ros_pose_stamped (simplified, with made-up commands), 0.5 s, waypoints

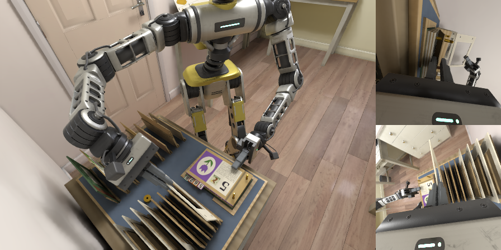R 566 -357 227, 35 57 -74, 46 -79 -39, 3. L 484 -122 48, 54 -84 -6, 3 -5 100, 10. Base. Camera 804 -340 642, -69 14 -71, 28 96 -7
right_pose: {position: {x: 0.5663, y: -0.3568, z: 0.2275}, orientation: {x: -0.916, y: -0.182, z: -0.242, w: 0.264}}
right_gripper: {position: 0.0025}
left_pose: {position: {x: 0.4837, y: -0.1220, z: 0.0480}, orientation: {x: 0.698, y: 0.207, z: 0.194, w: 0.658}}
left_gripper: {position: 0.0104}
base: {forward: 0.0000, left: 0.0000, turn_left: 0.000}

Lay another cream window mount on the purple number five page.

right_pose: {position: {x: 0.5278, y: -0.2829, z: 0.2285}, orientation: {x: -0.908, y: -0.091, z: -0.141, w: 0.383}}
right_gripper: {position: 0.0000}
left_pose: {position: {x: 0.4526, y: -0.0991, z: 0.0706}, orientation: {x: 0.694, y: 0.207, z: 0.194, w: 0.661}}
